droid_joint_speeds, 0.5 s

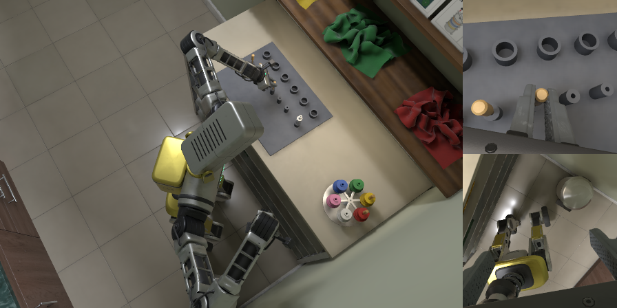R joints 141 49 -90 111 137 -112 71, 280 -189 473, 0 0 -100, 0 -100 0, 110. L joints 70 129 -113 119 -141 15 53, 219 576 104, 59 27 -76, 42 -91 0, 12. Torso joints 465. Base. Camera 218 -345 1666, -7 32 -95, 97 24 1

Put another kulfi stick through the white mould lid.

[0.00, 0.00, 0.00, 0.00, 0.00, 0.00, 0.00, 0.00, -0.40, 0.11, 0.38, 0.12, 0.29, -0.08, -0.07, 1.00, 0.000, 0.000, 0.000, 0.000]
